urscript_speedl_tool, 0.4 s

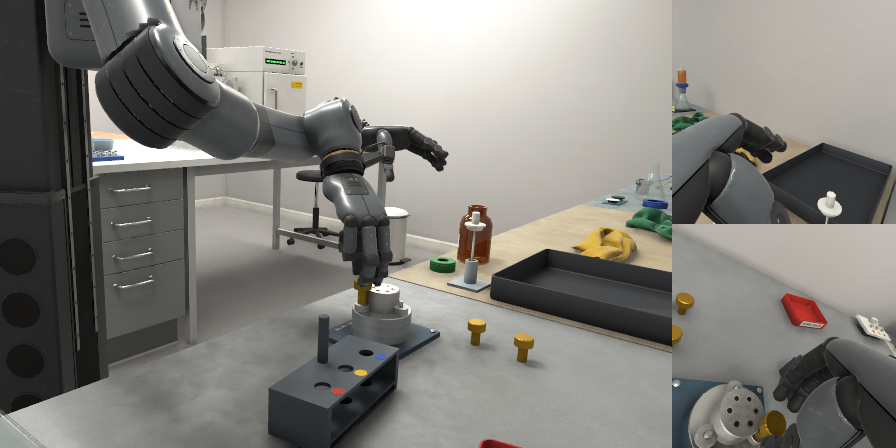R 49 232 770, 1 100 0, 31 0 -95, 33, tips 17 22 124, 26 72 124, 6 72 125, -13 40 66. L 163 122 1129, 45 64 -62, -89 32 -32, 96, tips 17 13 122, 29 -106 123, 6 -107 125, -18 -107 121. Base. Camera 337, 1 21 98, 100 -4 0

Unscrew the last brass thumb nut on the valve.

speedl(in_tool([-0.002, 0.000, 0.018, -0.01, 0.01, 0.17]), a=5) # right
rq_move(167) # right
set_thumb([0.000, 0.000, 0.000]) # right
set_index([0.000, 0.000, 0.000]) # right
set_middle([0.000, 0.000, 0.000]) # right
set_ring([0.000, 0.000, 0.000]) # right
speedl(in_tool([0.000, 0.000, 0.000, 0.00, 0.00, 0.00]), a=5) # left
rq_move(0) # left
set_thumb([0.000, 0.000, 0.000]) # left
set_index([0.000, 0.000, 0.000]) # left
set_middle([0.000, 0.000, 0.000]) # left
set_ring([0.000, 0.000, 0.000]) # left
set_base([0.000, 0.000, 0.000])
